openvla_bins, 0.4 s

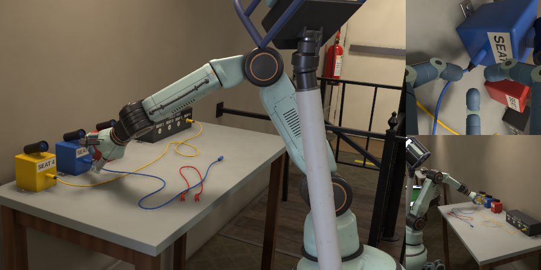R -316 71 1371, -58 44 68, 13 -78 61, 28, tips 0 -22 133, 19 11 133, -19 11 133. Base. Camera 1336, 5 -96 -27

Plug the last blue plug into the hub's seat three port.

153 107 134 120 148 136 50 128 128 128 128 128 128 128 128 128 128 128 128
